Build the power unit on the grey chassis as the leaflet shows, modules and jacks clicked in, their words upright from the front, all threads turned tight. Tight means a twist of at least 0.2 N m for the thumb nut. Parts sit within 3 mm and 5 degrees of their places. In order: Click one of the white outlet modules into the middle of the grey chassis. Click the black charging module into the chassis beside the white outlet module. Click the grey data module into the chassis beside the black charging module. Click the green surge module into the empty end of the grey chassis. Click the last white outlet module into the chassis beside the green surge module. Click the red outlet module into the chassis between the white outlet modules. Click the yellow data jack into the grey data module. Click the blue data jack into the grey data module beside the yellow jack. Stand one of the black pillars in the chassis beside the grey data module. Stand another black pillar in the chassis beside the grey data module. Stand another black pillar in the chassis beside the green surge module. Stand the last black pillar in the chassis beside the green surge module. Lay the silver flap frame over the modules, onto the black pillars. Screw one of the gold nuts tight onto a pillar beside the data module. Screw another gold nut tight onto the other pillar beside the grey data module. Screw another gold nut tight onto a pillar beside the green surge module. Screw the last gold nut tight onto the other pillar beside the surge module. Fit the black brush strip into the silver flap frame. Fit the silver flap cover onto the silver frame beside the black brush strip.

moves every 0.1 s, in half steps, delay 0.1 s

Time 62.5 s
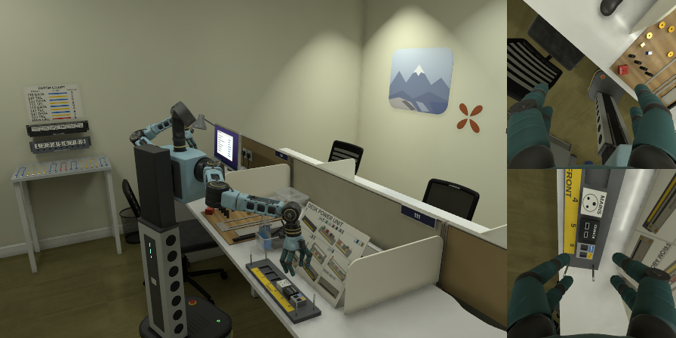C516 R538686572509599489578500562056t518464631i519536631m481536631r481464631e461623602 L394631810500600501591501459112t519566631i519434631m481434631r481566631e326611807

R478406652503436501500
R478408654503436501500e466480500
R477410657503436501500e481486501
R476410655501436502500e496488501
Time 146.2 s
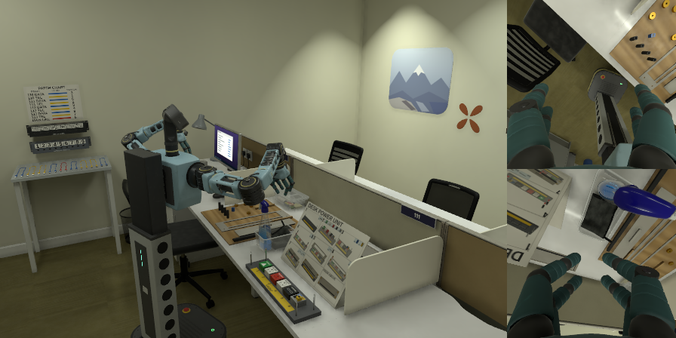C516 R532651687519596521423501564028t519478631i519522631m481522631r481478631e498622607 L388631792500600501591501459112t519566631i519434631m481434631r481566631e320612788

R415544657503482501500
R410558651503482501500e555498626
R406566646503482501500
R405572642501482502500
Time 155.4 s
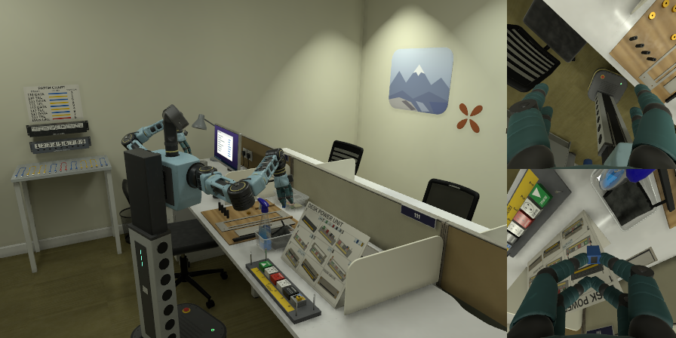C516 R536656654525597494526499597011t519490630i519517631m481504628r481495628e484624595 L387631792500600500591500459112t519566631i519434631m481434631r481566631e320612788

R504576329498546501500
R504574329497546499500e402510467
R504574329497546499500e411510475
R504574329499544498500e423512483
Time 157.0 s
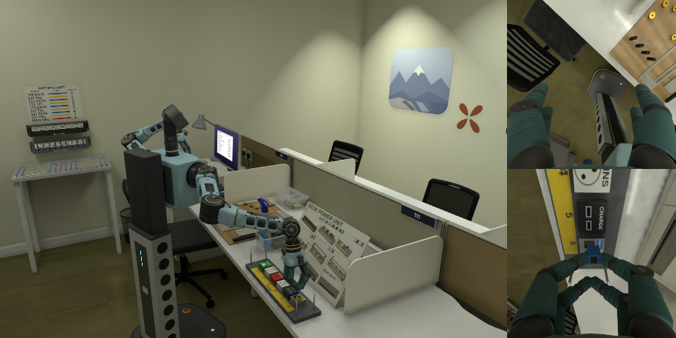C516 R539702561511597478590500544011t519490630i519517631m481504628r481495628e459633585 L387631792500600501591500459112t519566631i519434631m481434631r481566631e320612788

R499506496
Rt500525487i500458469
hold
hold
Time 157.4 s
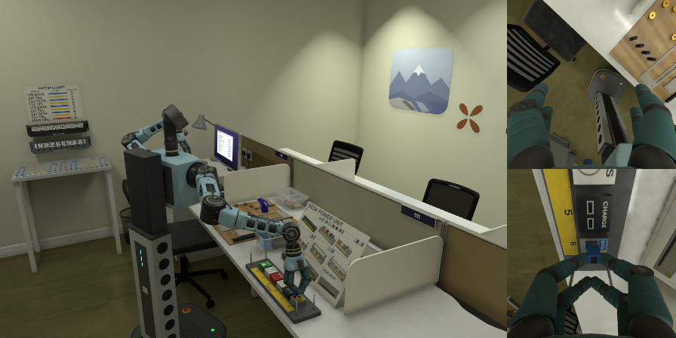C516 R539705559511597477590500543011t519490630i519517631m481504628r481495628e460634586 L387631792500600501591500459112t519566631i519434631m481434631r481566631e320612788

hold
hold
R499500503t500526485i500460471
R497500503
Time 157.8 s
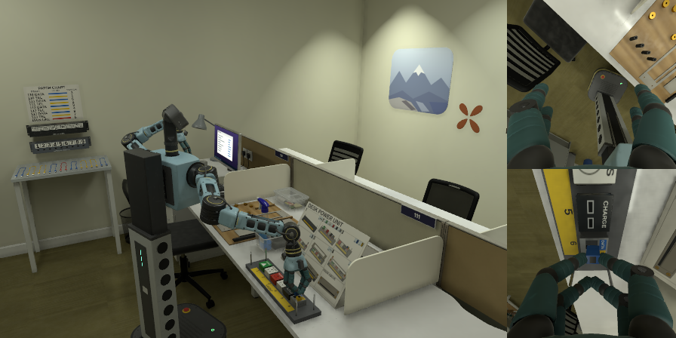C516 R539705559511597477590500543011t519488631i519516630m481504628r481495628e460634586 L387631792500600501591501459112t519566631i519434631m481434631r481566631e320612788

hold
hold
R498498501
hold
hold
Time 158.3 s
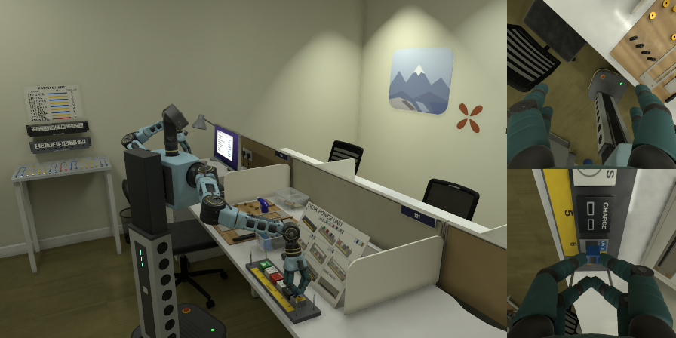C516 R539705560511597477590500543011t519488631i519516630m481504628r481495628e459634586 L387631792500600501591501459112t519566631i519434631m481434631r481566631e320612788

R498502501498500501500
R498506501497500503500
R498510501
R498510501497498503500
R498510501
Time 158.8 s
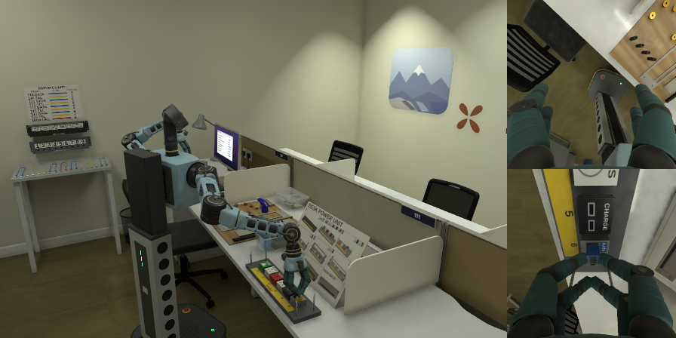C516 R539706560510597476590501543011t519488631i519516630m481504628r481495628e460634586 L387631792500600501591500459112t519566631i519434631m481434631r481566631e320612788

R498510501
R498512501
R498512501
R498512501
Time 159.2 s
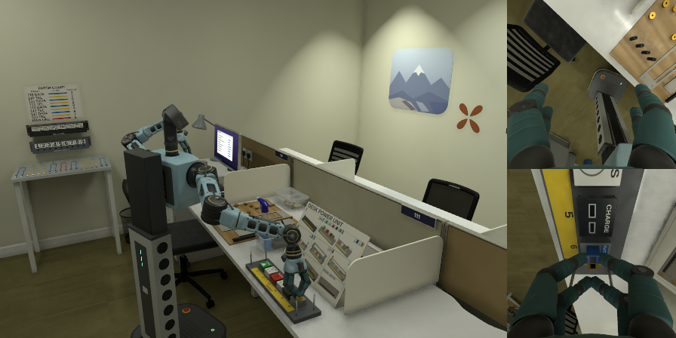C516 R538708560509596475590502544011t519488631i519516630m481504628r481495628e461634586 L387631792500600501591500459112t519566631i519434631m481434631r481566631e320612788

R498512501
hold
hold
R500506500
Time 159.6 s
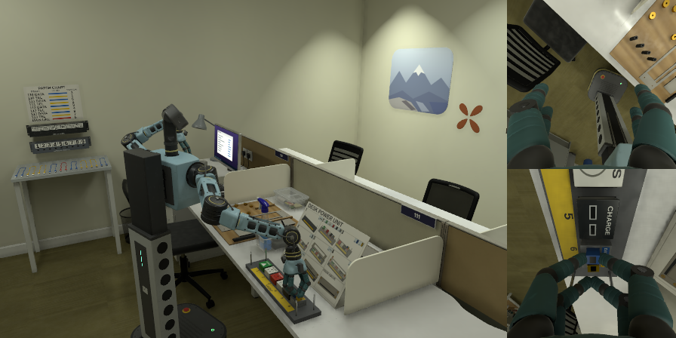C516 R538709560510596475590502544011t519488631i519515630m481504628r481495628e461634586 L387631792500600501591500459112t519566631i519434631m481434631r481566631e320612788

hold
hold
R501510497505500507500
R503514497510500509500
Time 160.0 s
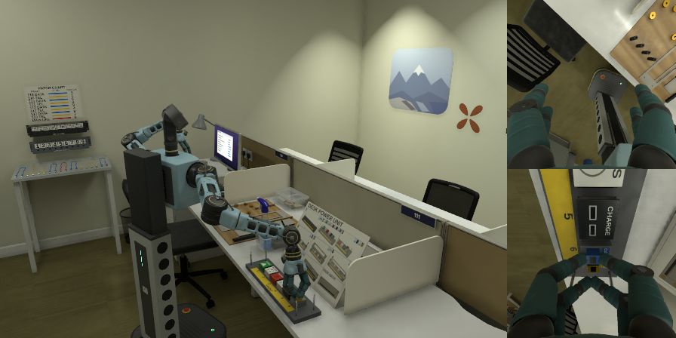C516 R538709560510596476590502544011t519488631i519515630m481504628r481495628e461634586 L387631792500600501591500459112t519566631i519434631m481434631r481566631e320612788

R503518497510500509500
R503520497
R501520497
R501518497501500502500
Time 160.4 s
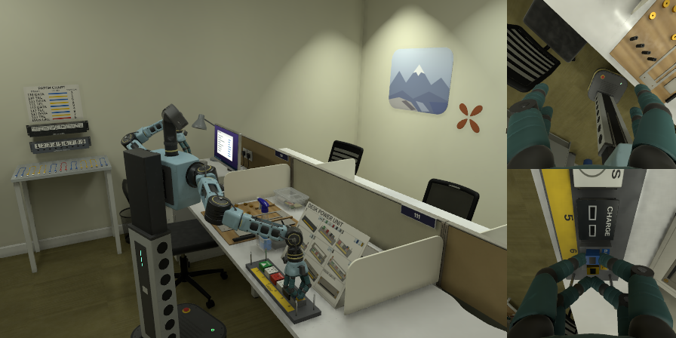C516 R538710560506598480590504544011t519488631i519515630m481504628r481495628e464635587 L387631792500600501591500459112t519566631i519434631m481434631r481566631e320612788

Rt500529483i500462475
hold
hold
R501514497501500502500
hold
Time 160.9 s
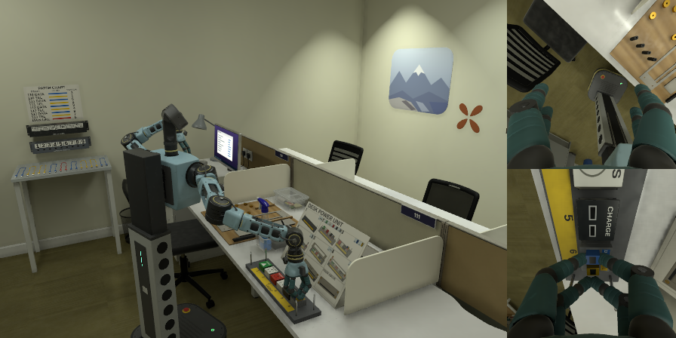C516 R538710560505598481590504544011t519488631i519515630m481504628r481495628e465635587 L387631793500600500591500459112t519566631i519434631m481434631r481566631e320612788

R501514497501500504500
hold
hold
R502514499498500501500
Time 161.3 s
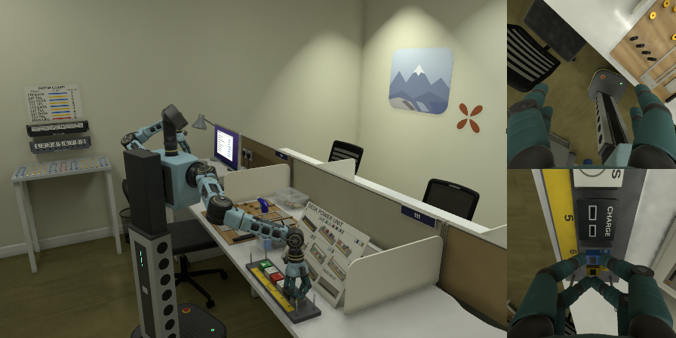C516 R539710560504598482590504544011t519488631i519515630m481504628r481495628e466635588 L387631792500600501591500459112t519566631i519434631m481434631r481566631e320612788

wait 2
R500506500t500522488i500469483m500476484r500524484
R498498501t500508497i500489496m500491496r500509496
R498496501t500499500i500501500m500501500r500499500
Rt500497500i500503500m500503500r500497500
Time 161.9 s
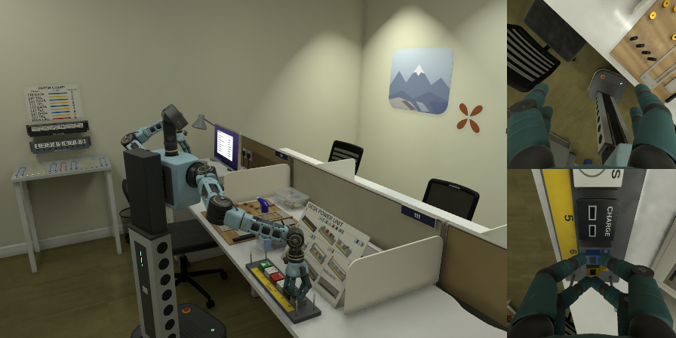C516 R539710560504598482590505544012t518488631i519516630m481505628r481494628e466635587 L387631792500600501591500459112t519566631i519434631m481434631r481566631e320612788

Rt500495500i500505500m500505500r500495500
Rt500492499i500508500m500511501r500490501
R498496501t500494500i500508501m500511502r500490502
Ri500502501m500510502r500491502
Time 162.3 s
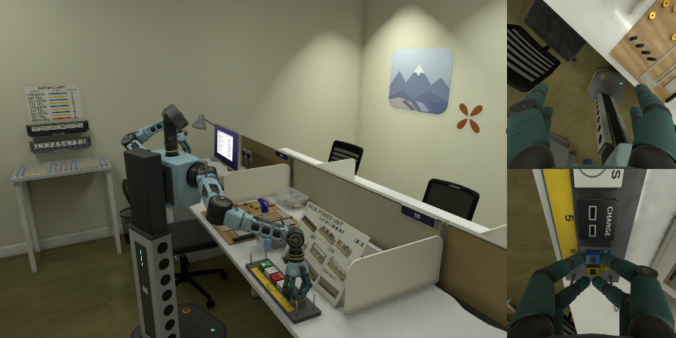C516 R539710560504598481590505544022t518482631i519521630m481510629r481489629e465635587 L387631792500600501591501459112t519566631i519434631m481434631r481566631e320612788

R500496500i500497501
Rm500504501
Rr500498501
R498498501i500499500
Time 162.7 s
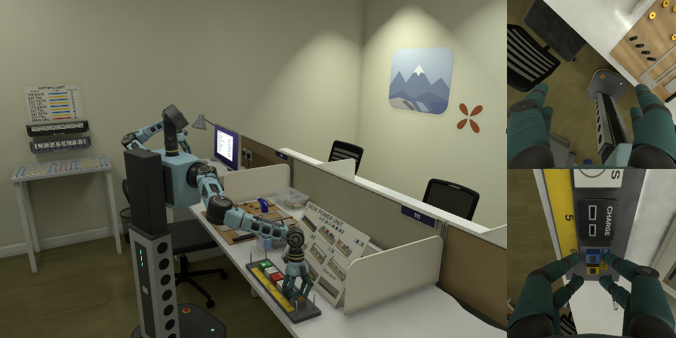C516 R539710560504598481590505544027t518479631i519522631m481519631r481481631e465635587 L387631792500600501591501459112t519566631i519434631m481434631r481566631e320612788

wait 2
R500500500t500505500i500495500m500496500r500505500
R503500501
Rt500505500i500495500m500495500r500506500
Rt500505500i500495500m500495500r500506500
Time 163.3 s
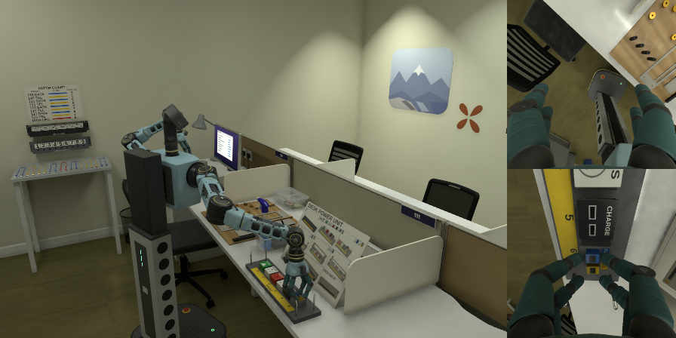C516 R539710560504598481590505544020t518482631i519518631m481518631r481482631e465635587 L387631792500600501591500459112t519566631i519434631m481434631r481566631e320612788

Rt500505500i500495500m500496500r500506500
Rt500500499i500499500m500495500r500506500
Rt500499499i500500499m500495500r500506499
Ri500500499r500506499
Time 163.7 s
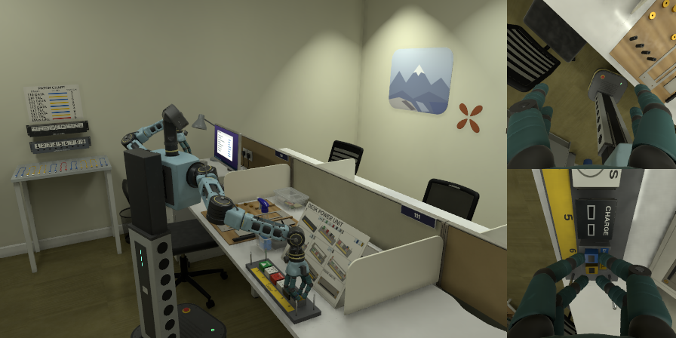C516 R539710560504598481590505544015t518484632i519516632m481513631r481489631e466635587 L387631792500600501591500459112t519566631i519434631m481434631r481566631e320612788

Rm500495500r500505500
R498498501m500495500r500504500
Rt500499500
R498500501t500504499i500493498m500493497r500507497
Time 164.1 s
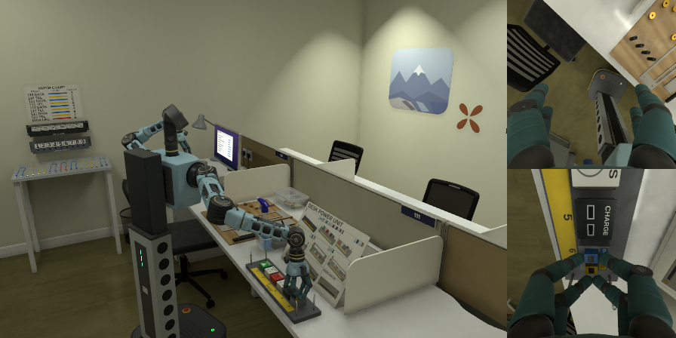C516 R539710560504598481590505544017t518483631i519516631m481508631r481494631e466635587 L387631792500600501591501459112t519566631i519434631m481434631r481566631e320612788

R497504499t500516494i500476489m500478487r500523486
R497510499t500525487i500463477m500466474r500535473
R497514499t500526485i500461473m500463470r500537469
hold
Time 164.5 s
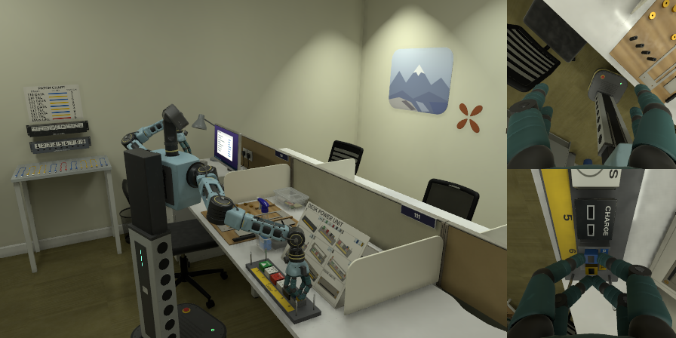C516 R539710560504598481590505544012t518486630i519514630m481506630r481496630e466635587 L387631792500600501591500459112t519566631i519434631m481434631r481566631e320612788

R499512498501500502500
R499512498501500502500t500525487
hold
hold
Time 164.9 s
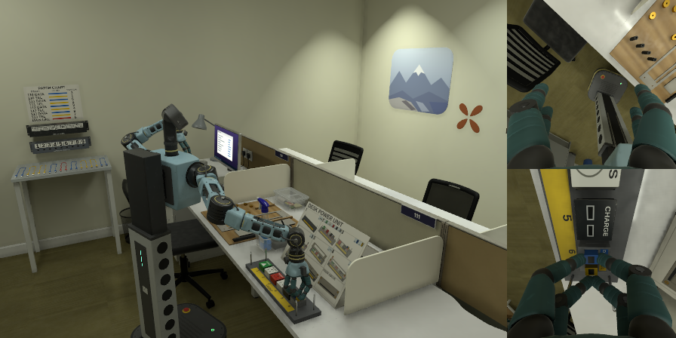C516 R539710560504598482590505544011t518486629i519513630m481506630r481496630e466635588 L387631792500600501591500459112t519566631i519434631m481434631r481566631e320612788

hold
R497508499
R498504501
R498500501
R498498501
R498496501
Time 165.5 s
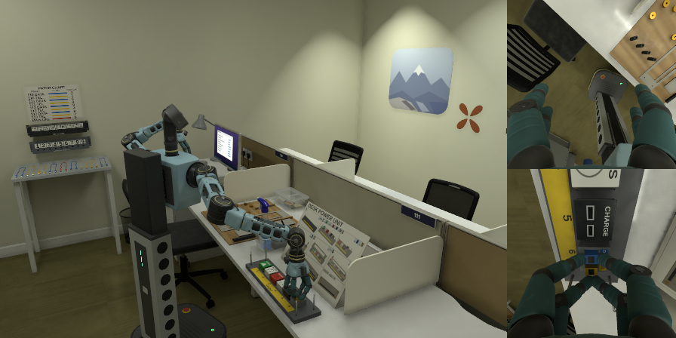C516 R539710560503598482590505544011t518486629i519513630m481506630r481496630e466635588 L387631792500600501591500459112t519566631i519434631m481434631r481566631e320612788

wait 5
R498496501
hold
hold
R498494501
hold
hold
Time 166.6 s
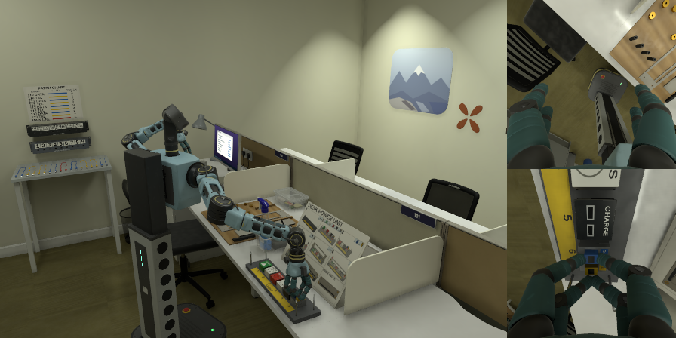C516 R539710560503598482590505544011t518486630i519513630m481506630r481496630e466635587 L388631792500600501591501459112t519566631i519434631m481434631r481566631e320612788

hold
R496494501
hold
R496492501
R496490501
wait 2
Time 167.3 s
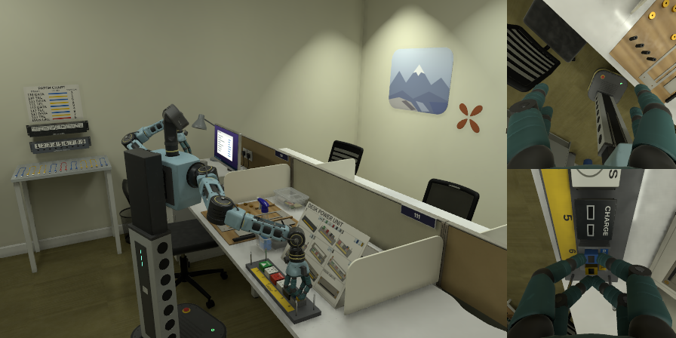C516 R539710560503598482590505544011t518486630i519513630m481506630r481496630e466635587 L388631792500600501591501459112t519566631i519434631m481434631r481566631e320612788

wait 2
Rt500513494i500478489m500479488r500521487
Rt500499500i500499500m500501500r500501500
Rt500498500i500502500m500502500r500498500
R498494501t500496500i500504500m500504500r500496500
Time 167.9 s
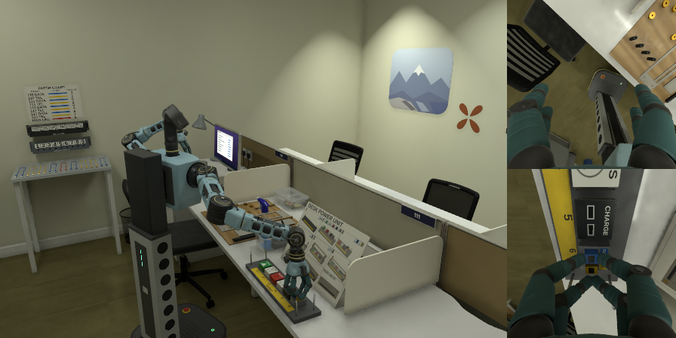C516 R539710560503598482590505544013t518485630i519514631m481507630r481496630e465634587 L388631792500600501591501459112t519566631i519434631m481434631r481566631e320612788

Rt500493501i500506500m500511500r500488500
Rt500493501i500507500m500511500r500486500
Rt500498501i500504500m500510500
Ri500501500r500493500
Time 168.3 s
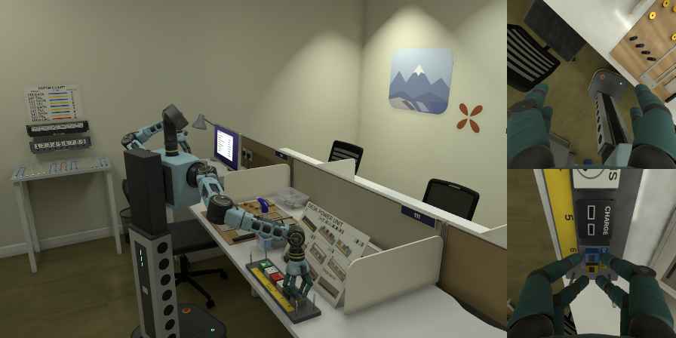C516 R539709560503598482590505544026t518479631i519520631m481516631r481486631e466634587 L387631792500600501591500459112t519566631i519434631m481434631r481566631e320612788

Ri500499500
hold
Rr500499500
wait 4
R498500501
hold
hold
hold
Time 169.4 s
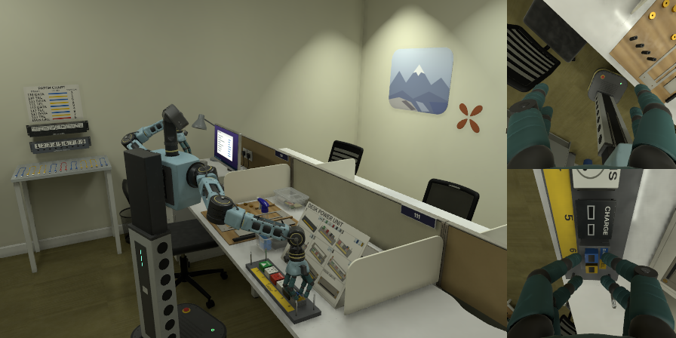C516 R539709560503598482590505544026t518479631i519521631m481521631r481479631e466634587 L387631792500600501591501459112t519566631i519434631m481434631r481566631e320612788

R498478501
R498454507
R496426527500492500500e475484490
R491406555499482498500
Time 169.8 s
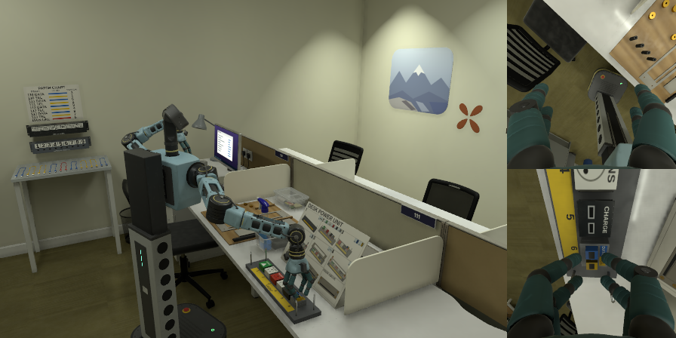C516 R539706560503598482590505544026t518479631i519521631m481521631r481479631e465634587 L388631792500600501591501459112t519566631i519434631m481434631r481566631e320612788

R485396589499472498500
R481392617499466498500
R479394639500462500500
R478398648500460500500e474484495
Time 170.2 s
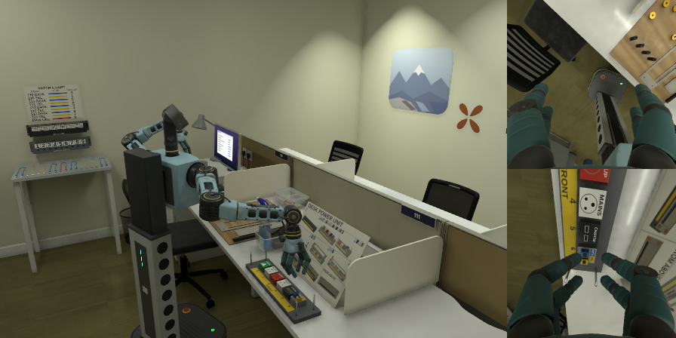C516 R537690574507598482583504556026t518479631i519521631m481521631r481479631e458630585 L387631792500600501591501459112t519566631i519434631m481434631r481566631e320612788

R478402654500460500500
R476404655502458499500
R476404655502458499500
R476402655502458499500
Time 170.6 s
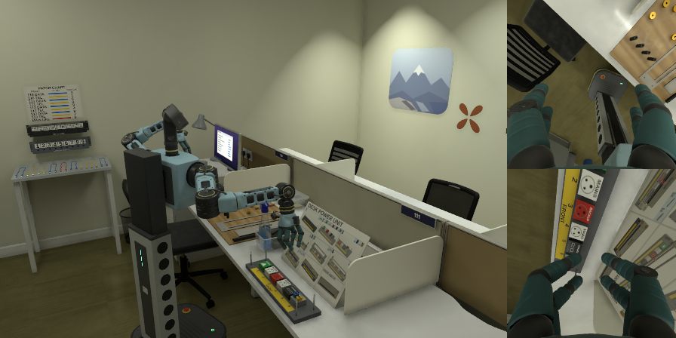C516 R535675597512598483569504572026t518479631i519521631m481521631r481479631e455627584 L387631792500600501591501459112t519566631i519434631m481434631r481566631e320612788

R476402655502458499500
R476404655500460500500e559460514 Le500502500
R475406656500460500500e566436520
R473410658503458501500e572430526
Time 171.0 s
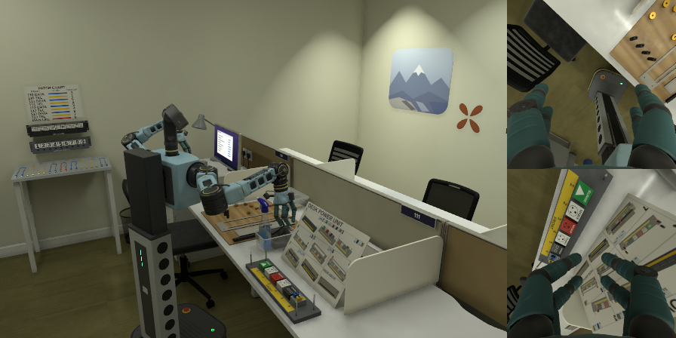C516 R532660621517598486552504586026t518479631i519521631m481521631r481479631e461624585 L387631792500600501591501459112t519566631i519434631m481434631r481566631e320612788

R469420662503458501500
R462430667503458501500
R454446670502458499500
R448458670502458499500
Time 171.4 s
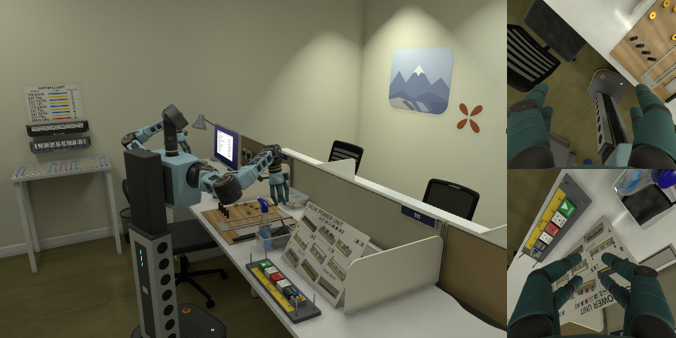C516 R528647646519598489532504595026t518479631i519521631m481521631r481479631e474615590 L387631792500600501591501459112t519566631i519434631m481434631r481566631e320612788

R442474671504458499500
R435486671504458500500
R433494670504458500500e621528635 Le499500498
R431498666504460500500e605516648
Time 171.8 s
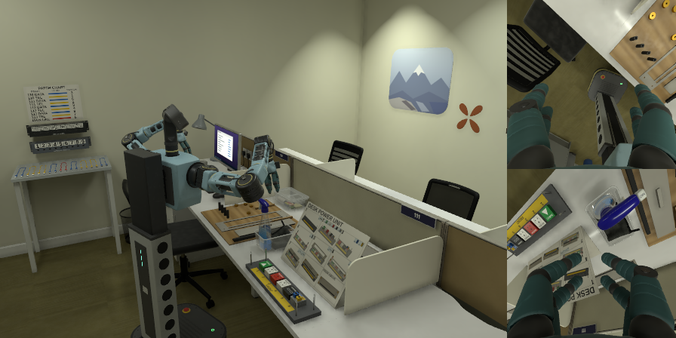C516 R520643672522597494511503599026t518479631i519521631m481521631r481479631e494618603 L387631792500600501591501459112t519566631i519434631m481434631r481566631e320612788

R429502665502460499500e587498653
R424510664501458497500e568482654
R419526662503458497500e549472648
R415540657504458499500e533466640
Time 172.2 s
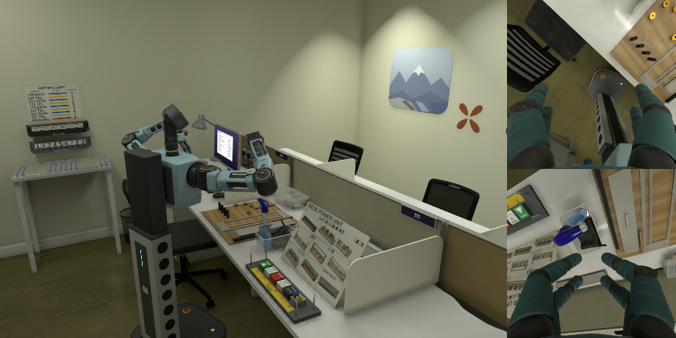C516 R509644698522597500489503599026t518479631i519521631m481521631r481479631e510620626 L387631792500600501591501459112t519566631i519434631m481434631r481566631e320612788

R412558648504458499500e520472634
R410572640504458499500
R408584632504458499500
R408590628504458500500
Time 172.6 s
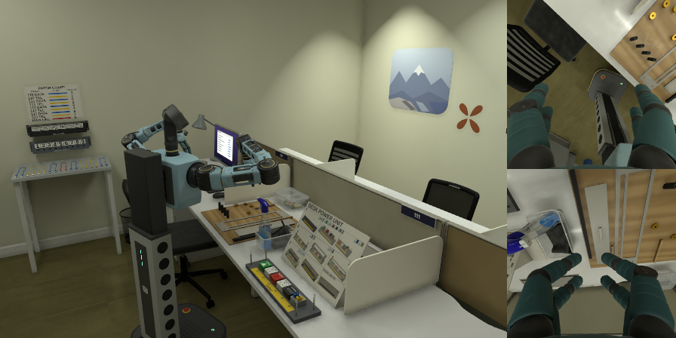C516 R497653722523597505468503595026t518479631i519521631m481521631r481479631e515616648 L387631792500600501591501459112t519566631i519434631m481434631r481566631e320612788

R405594627504458500500
R405596627506458500500
R405596627506458500500e463538626
R407598624506458500500e451536622
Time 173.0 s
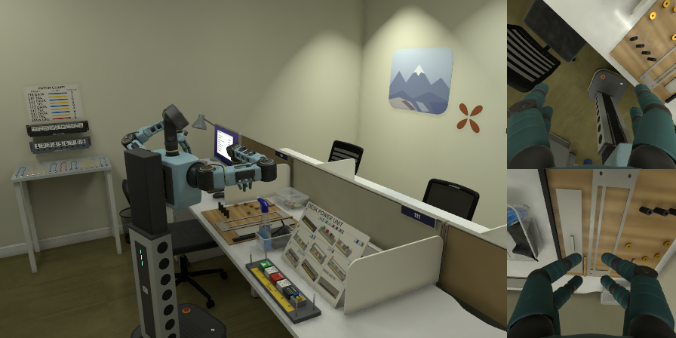C516 R483667742522597510449502586026t518479631i519521631m481521631r481479631e513620670 L387631793500600501591501459112t519566631i519434631m481434631r481566631e320612788

R407598624504456500500e442546617
R408596623504456500500e433556610
R410594621504458500500e426556602
R414592615507460502500e420550593
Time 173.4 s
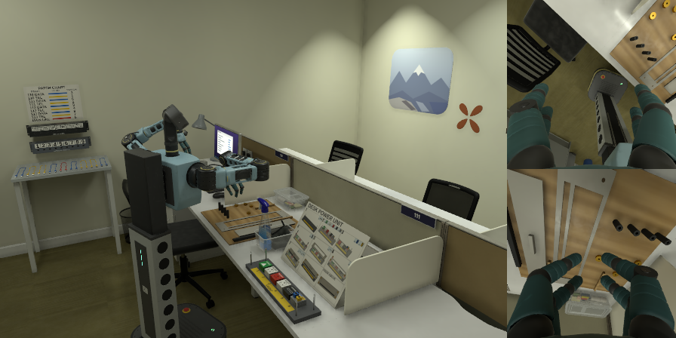C516 R469682762519597515431502572026t518479631i519521631m481521631r481479631e505627689 L387631793500600501591501459112t519566631i519434631m481434631r481566631e320612788

R421586601506464500500
R433576586506470500500
R450562564506480500500
R466552545504488500500
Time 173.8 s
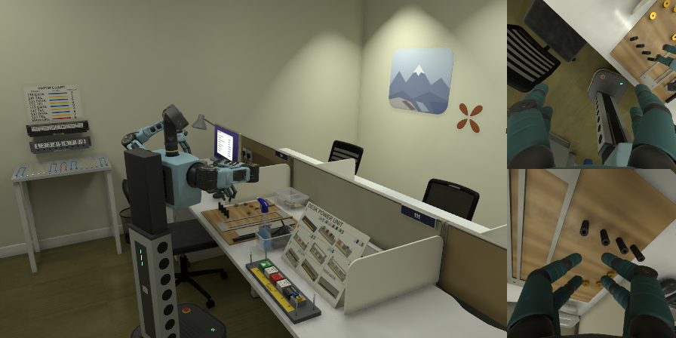C516 R457695778515597519419501559026t518479631i519521631m481521631r481479631e493634702 L387631793500600501591500459112t519566631i519434631m481434631r481566631e320612788

R482536524
hold
hold
hold
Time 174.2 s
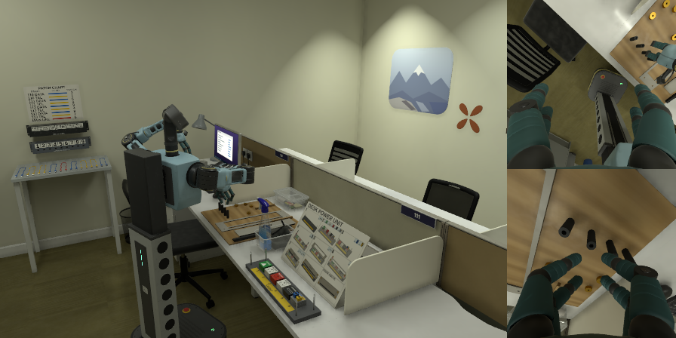C516 R454701782514597521417500556026t518479631i519521631m481521631r481479631e487637706 L387631793500600501591500459112t519566631i519434631m481434631r481566631e320612788

hold
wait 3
R502500495
hold
hold
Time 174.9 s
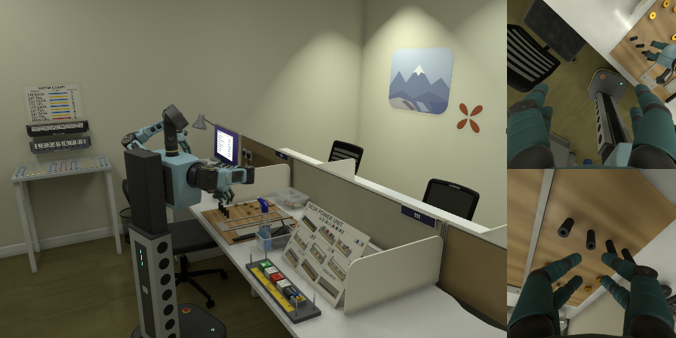C516 R454701782514597522417500556026t518479631i519521631m481521631r481479631e487637706 L387631793500600500591500459112t519566631i519434631m481434631r481566631e320612788

R501498497
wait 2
R499512498
R499526498
R499540496
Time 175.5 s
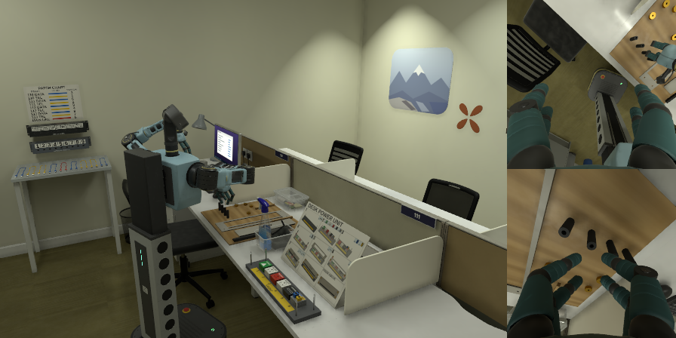C516 R454701782514597521417500556026t518479631i519521631m481521631r481479631e487638706 L387631793500600500591500459112t519566631i519434631m481434631r481566631e320612788

R499544496
R499540496
R501532497
R501520497
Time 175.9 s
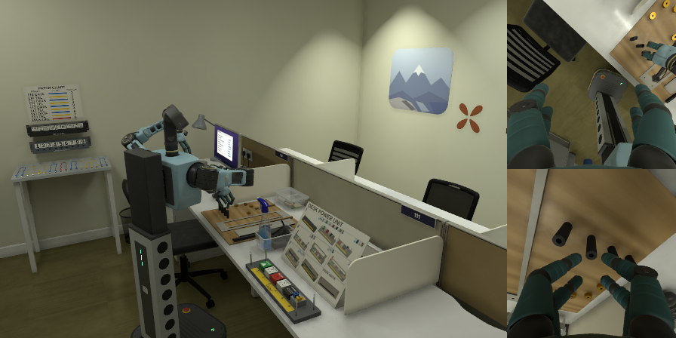C516 R454708782514597521417500556026t518479631i519521631m481521631r481479631e486641706 L387631793500600501591500459112t519566631i519434631m481434631r481566631e320612788

hold
hold
hold
hold
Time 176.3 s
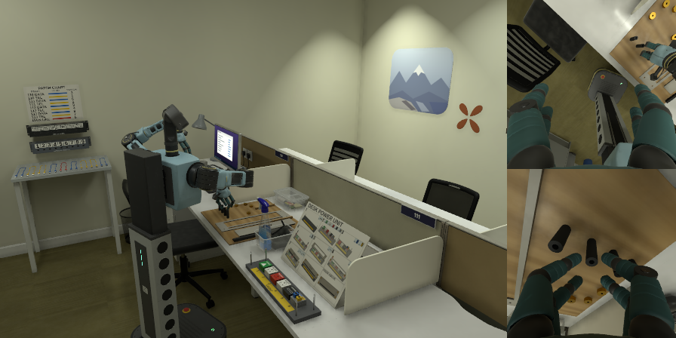C516 R454711782514597521417500556026t518479631i519521631m481521631r481479631e485642706 L387631793500600501591500459112t519566631i519434631m481434631r481566631e320612788

Rt500505500i500495500m500496500r500505500
hold
Rt500505500i500495500m500496500
Rt500505500i500495500m500496500r500505500
Rt500505500i500495500m500496500r500504500
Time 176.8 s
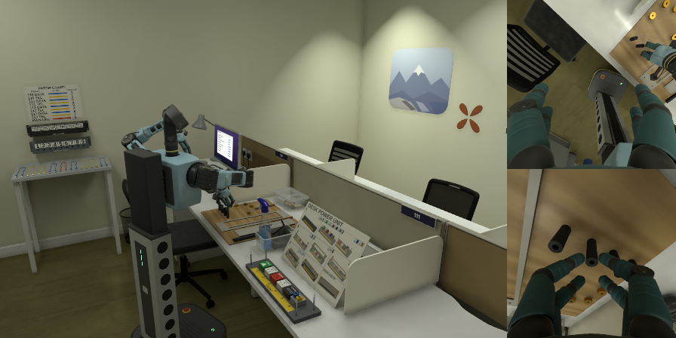C516 R454711782514597521417500556017t518484631i519517631m481518631r481483631e485642706 L387631793500600500591500459112t519566631i519434631m481434631r481566631e320612788

Rt500505500i500495500m500496500r500505500
Rt500499500i500501500m500496500r500504500
Ri500500499m500496500
Rt500505498i500493497m500496498r500504498
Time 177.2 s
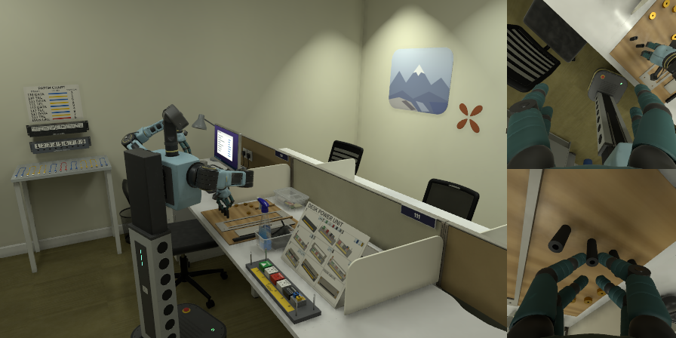C516 R454711782514597521417500556012t518487632i519515632m481513631r481488631e485642706 L387631793500600501591500459112t519566631i519434631m481434631r481566631e320612788

Rt500511496i500484494m500490495r500511495
Rt500516494i500478491m500484492r500517491
Rt500515494i500478490m500485493r500516492
Ri500478490
